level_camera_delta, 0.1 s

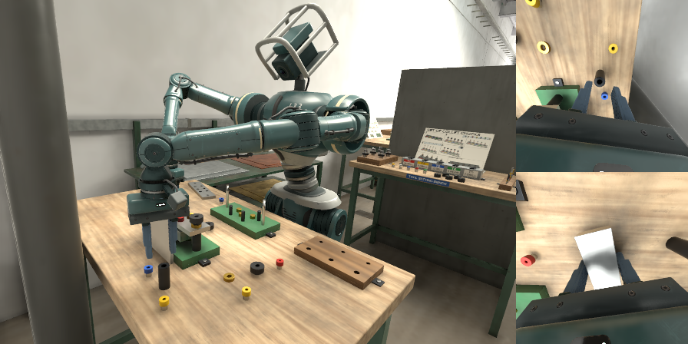R -306 366 966, 0 100 -1, -85 0 53, 50. L -186 308 522, 1 100 0, -88 1 -48, 36. Base. Camera 402, 1 25 97, 100 -5 0

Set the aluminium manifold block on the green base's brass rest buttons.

R500446499500500500490 L501499500500500500500 B500500500
